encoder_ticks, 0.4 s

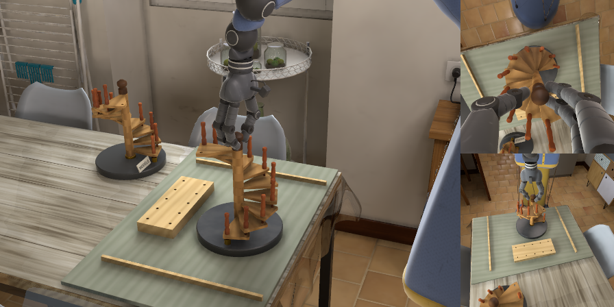R joints 124 24 -118 113 -62 22 91, 694 -29 1044, 2 6 -100, 5 100 6, 27, tips 0 -25 176, 15 24 178, -15 24 178. Torso joints 651. Base. Camera -166 1087 1735, 55 -69 -46, -79 -61 -3
3461,2316,710,3329,1337,2303,3083,27,0,-25,176,15,24,178,-15,24,178,651,0,0,2048

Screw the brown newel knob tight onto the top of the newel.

3489,2293,657,3310,1388,2352,2581,27,0,-25,176,15,24,179,-15,24,178,651,0,0,2048
